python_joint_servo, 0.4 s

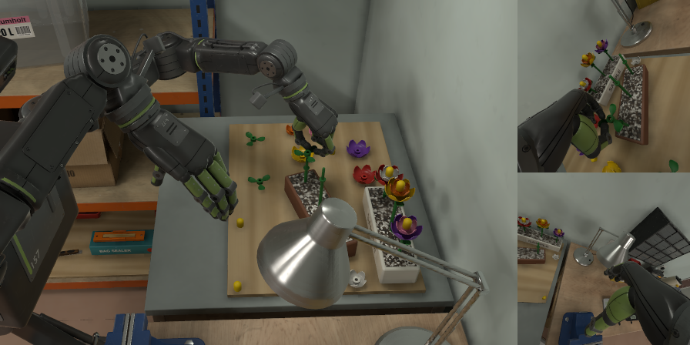R joints 146 20 -95 91 -74 100 -98, 401 -50 396, 0 0 -100, 97 -25 0, 96, tips 15 -12 123, 21 106 124, 4 106 125, -13 107 122, -28 104 102. L joints 88 60 -72 86 86 -70 -1, 568 331 142, 1 5 -100, -90 44 2, 2, tips 17 -34 106, 19 -57 108, 6 -44 65, -10 -42 58, -22 -41 53. Torso joints 378. Base. Camera 567 -610 998, -9 71 -70, 99 13 0
right.servo_j([2.557, 0.353, -1.654, 1.591, -1.292, 1.744, -1.709])
right.gripper.move(0.096)
right.move_thumb(0.015, -0.012, 0.123)
right.move_index(0.021, 0.106, 0.124)
right.move_middle(0.004, 0.106, 0.125)
right.move_ring(-0.013, 0.107, 0.122)
right.move_little(-0.028, 0.104, 0.102)
left.servo_j([1.544, 1.045, -1.258, 1.505, 1.496, -1.228, -0.019])
left.gripper.move(0.002)
left.move_thumb(0.017, -0.034, 0.106)
left.move_index(0.019, -0.057, 0.108)
left.move_middle(0.006, -0.044, 0.065)
left.move_ring(-0.010, -0.042, 0.058)
left.move_little(-0.022, -0.041, 0.053)
torso.move(0.378)
base.move(0.000, 0.000, 0.000)

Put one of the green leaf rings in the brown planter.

left.servo_j([1.525, 1.047, -1.261, 1.508, 1.489, -1.209, -0.020])
left.gripper.move(0.000)
left.move_thumb(0.017, -0.037, 0.104)
left.move_index(0.020, -0.054, 0.106)
left.move_middle(0.006, -0.044, 0.066)
left.move_ring(-0.011, -0.042, 0.058)
left.move_little(-0.021, -0.041, 0.053)
